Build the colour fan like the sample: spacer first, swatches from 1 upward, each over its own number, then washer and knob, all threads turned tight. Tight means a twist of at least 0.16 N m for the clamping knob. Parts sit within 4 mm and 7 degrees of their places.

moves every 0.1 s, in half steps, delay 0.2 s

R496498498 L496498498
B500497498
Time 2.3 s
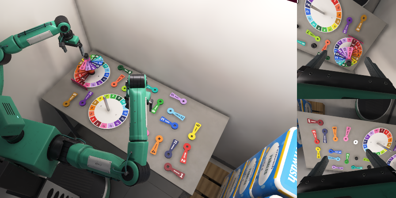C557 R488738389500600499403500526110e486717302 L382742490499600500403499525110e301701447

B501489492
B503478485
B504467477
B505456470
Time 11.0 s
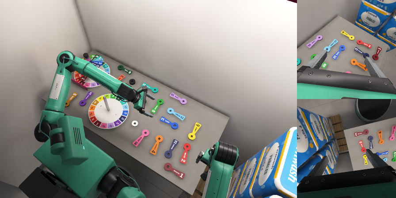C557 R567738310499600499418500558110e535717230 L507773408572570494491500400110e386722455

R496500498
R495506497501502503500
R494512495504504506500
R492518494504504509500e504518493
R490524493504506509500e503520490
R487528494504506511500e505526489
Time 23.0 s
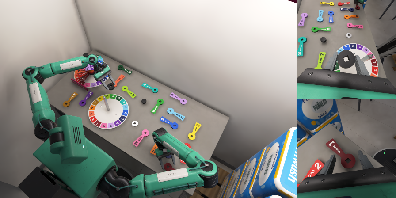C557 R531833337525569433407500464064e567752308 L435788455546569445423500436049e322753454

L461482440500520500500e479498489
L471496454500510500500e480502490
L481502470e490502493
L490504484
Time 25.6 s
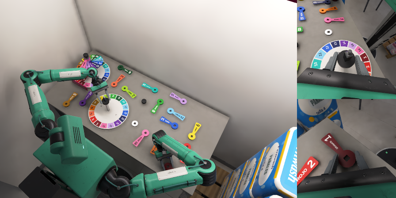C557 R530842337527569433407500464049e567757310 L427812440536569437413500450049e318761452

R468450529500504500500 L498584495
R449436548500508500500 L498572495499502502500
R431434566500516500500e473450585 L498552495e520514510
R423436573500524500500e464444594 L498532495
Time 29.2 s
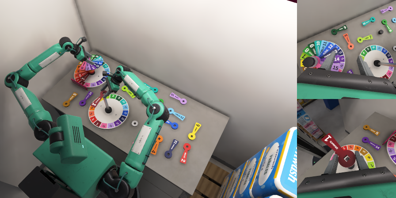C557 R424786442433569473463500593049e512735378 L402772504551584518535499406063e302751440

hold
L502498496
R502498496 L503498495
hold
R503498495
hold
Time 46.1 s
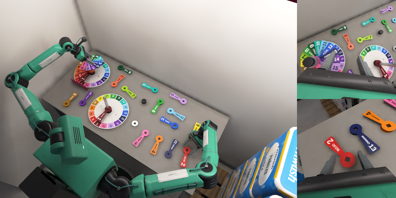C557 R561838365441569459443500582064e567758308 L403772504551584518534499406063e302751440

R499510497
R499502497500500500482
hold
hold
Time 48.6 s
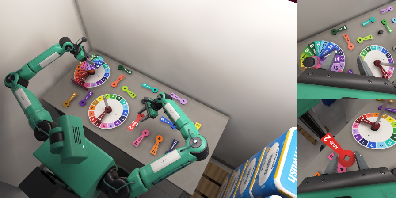C557 R479801411429569484479501598048e553736339 L403773504551584518534499406063e302751440

R383458564502520501500e440472571
R383460564500520500500e433472571
R385460565500518500500e427474571
R388466562502514501500e423480569
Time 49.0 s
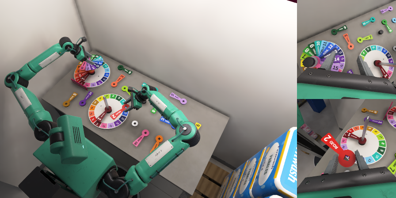C557 R455792424428569493492501600048e541729353 L403772504551584518534499406063e302751440

R398476556502510501500e426488563
R416488547e432496555
R435500537502504501500
R459508524
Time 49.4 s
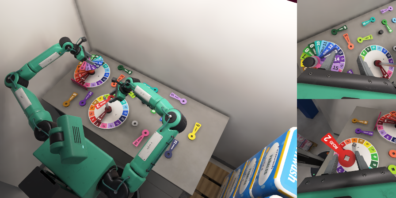C557 R435787435428569499500502600048e529725363 L403772504551584518534499406063e302751440

R476510512
hold
R496500498
hold
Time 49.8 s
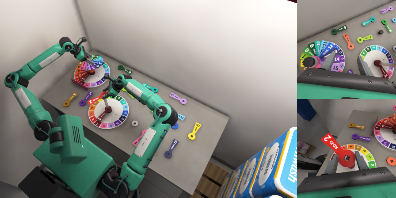C557 R424788442428569500502502600048e520726370 L403772504551584518534499406063e302751440

hold
hold
R502498496
R504498496
hold
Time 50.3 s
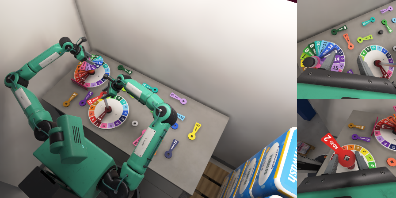C557 R424788442428569500502501600048e520726370 L403772504551584518534499406063e302751440

hold
hold
R496504496
R491510496
R493516496
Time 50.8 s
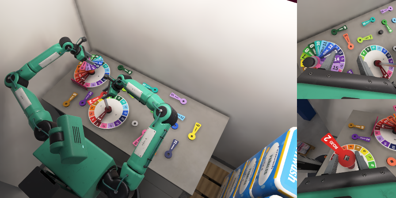C557 R424788442428569500502501600048e521726370 L403772504551584518534499406063e302751440

R499516497502502501500
R502518496
R502518496
R501520498
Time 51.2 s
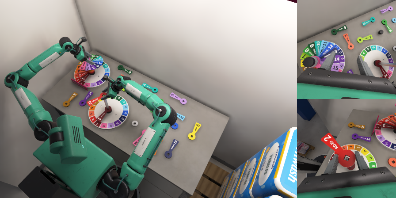C557 R423792441427569501503501600048e521729371 L403773504551584518534499406063e302751440

R499526497 L501500498
R499546497 L505510498
R502564496e496540516 L513524497500498500500
R502580496e496550518 L527546496500488500500
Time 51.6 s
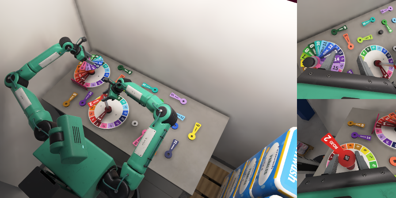C557 R423798442428569502503501600048e521733372 L403773504551584518534499406063e302751441

R501586498e493554519 L538564496502478501500
R502590496 L545574496502466501500
R502586496500500500500 L548576497500456500500
R502576496 L548574497501450498500
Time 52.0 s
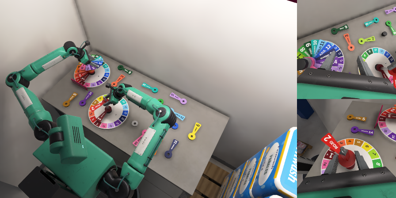C557 R423812441427569501503501600048e520740375 L407782504549584522542500409063e304752442

R501562498 L548576497503448499500
R501544498 L547576496503450499500e554500536
R500526496 L545578496500450500500e567498540
R500512496 L540580496500448500500
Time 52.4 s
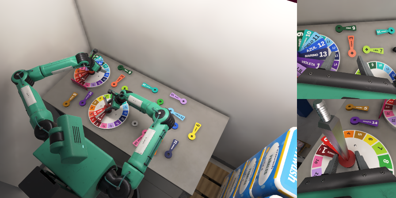C557 R423829441427569501502501600048e520751377 L417798504539584538570500428063e310753447

R502502496500500500516 L536582496500450500500
R501502498 L530576497501456498500
L523572498501464498500
L515564496500474500500
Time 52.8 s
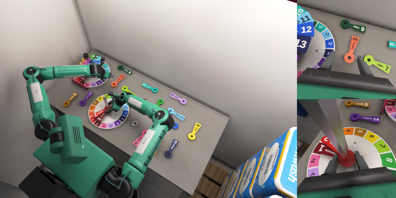C557 R423832441427568501503501600048e520754377 L426816504523584549591500458063e324754455

R502494496 L509554496500484500500
R512486495 L504536496e522510509
R526478493 L502524496502498501500
R553468484501498498500
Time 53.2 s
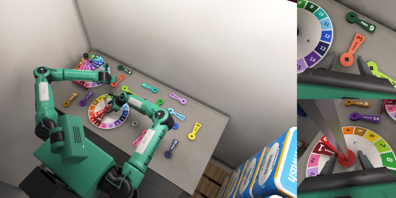C557 R423833441427569501503501600064e520754377 L430831504512584553597500477063e335760459

R579464472501494498500e549474464 L502502496500500500500
R598468455499488497500
R608478440500482496500
R608488431502474492500e558486446
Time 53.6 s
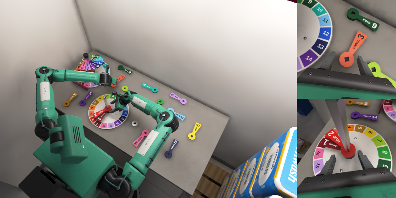C557 R436826438428569499500501600064e530748369 L430834504512584553597500478063e336760459

R605494430501468489500e547484452
R603498429501466489500e540486455
R603500429501466489500
R605502425503466490500
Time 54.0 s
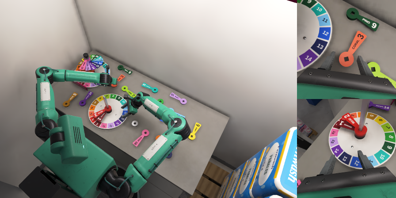C557 R455824426432573489484500599064e539745360 L430834504512584553597500478063e336760459

R603504424503468490500e537488449
R603506424503468490500
R602506426503466490500
R602510426504466491500e530494448
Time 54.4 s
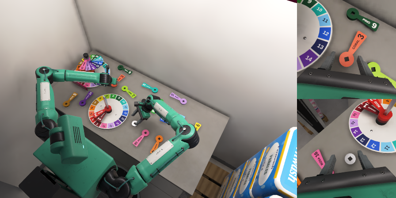C557 R480825409443578475459500591064e550741346 L430834504512584553597500477063e335760459

R601514428504468491500e529494447
R595516431504474491500e527496446
R584520439504480493500e524500447
R570522450502488496500e520506456
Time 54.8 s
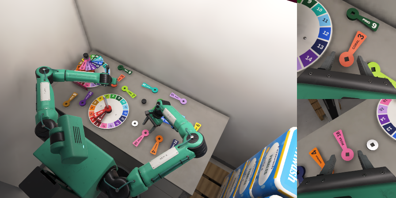C557 R501828395454582466440500580064e557740333 L430834504512584553597500478063e335760459

R555520463501492498500
R537516476
R521512484
R509506491
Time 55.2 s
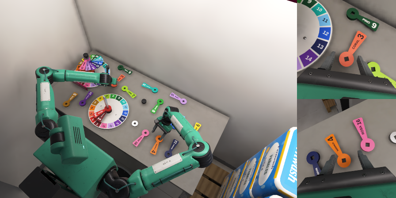C557 R513831386459584464434499575064e560741326 L430834504512584553597500477063e335760459

R502502496
hold
hold
hold
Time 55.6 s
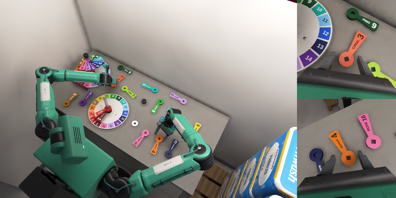C557 R516833384459584464433500574064e561742325 L430834504512584553597500478063e335760459

hold
L498496499
R496498498
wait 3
L504510497
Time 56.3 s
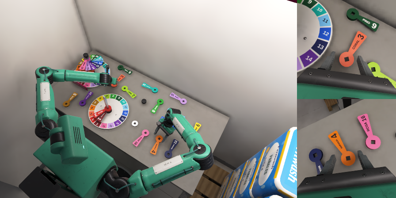C557 R516833384459584464433500574064e561742325 L430833504512584553597500477063e335760459

L505520498
L505528498
L504530497
L502524496
L499516497500500500496
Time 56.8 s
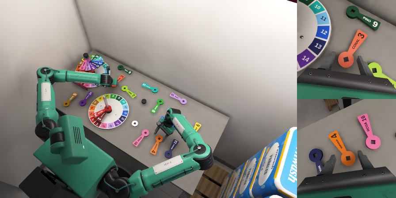C557 R516833384459584464433500574064e561742325 L431838504512584553597500478063e337763460

hold
L498500499500500500479
hold
hold
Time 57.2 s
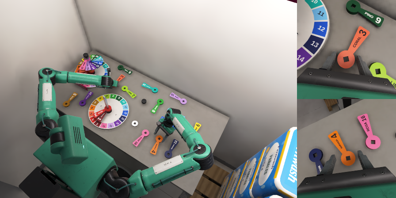C557 R516833384459584464433500574064e561742325 L431841504512584553597500478059e338764460

hold
L499496497
L500486496500502500500
L500470491501506498500
L499458484501520498500
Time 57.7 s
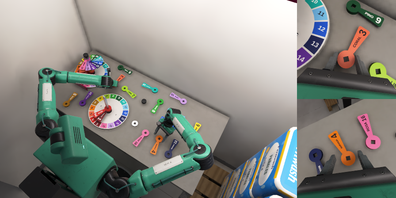C557 R516833384459584464433500574064e561742325 L431841504512584553597500477049e338764460

L498452477500538500500e463476488
Re499504506 L497454474500556500500e451474482
L497460474500568500500
L497468474500574500500
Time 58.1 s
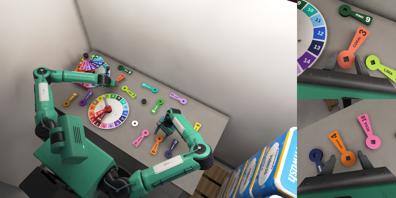C557 R516833384459584464433500574064e561742325 L431833501522584550591500459049e332761458

L498472477500574500500
L500474478500576500500
L501474476500576500500
L499472475500578500500
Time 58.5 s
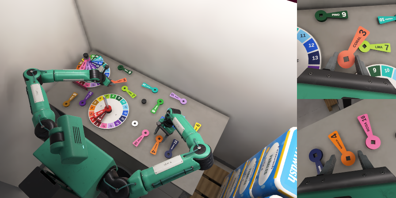C557 R516833384459584464433500574064e561742325 L430827496544584532559500419049e320758453

L498474472500578500500
L498476472500578500500
L498476472500576500500e525500513
L498476472499576502500
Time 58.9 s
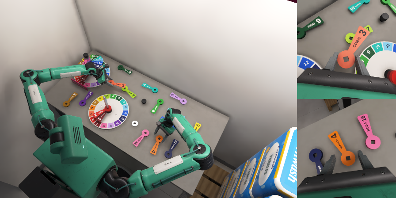C557 R516833384459584464433500574064e561742325 L430821491555584500501500400049e317758451

L498474472500578500500
L499476470500578500500
L498476472498578499500
L498474472500576500500
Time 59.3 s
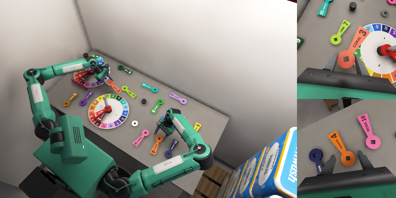C557 R516833384459584464433500574064e561742325 L430817486549584475454500411049e321758453

L496476473500576500500e565494526
L496476473500576500500e565488522
L496476471500576500500
L496478473500574500500
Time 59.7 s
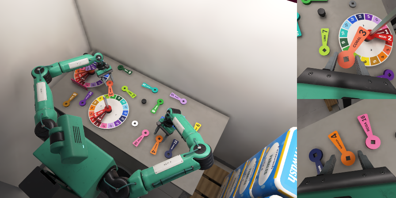C557 R516833384459584464433500574064e561742325 L429812481529583453414500449049e332758458

L497474474500574500500
L496476473499576502500
L497476474500574500500e562484511
L497476474500574500500e559468507
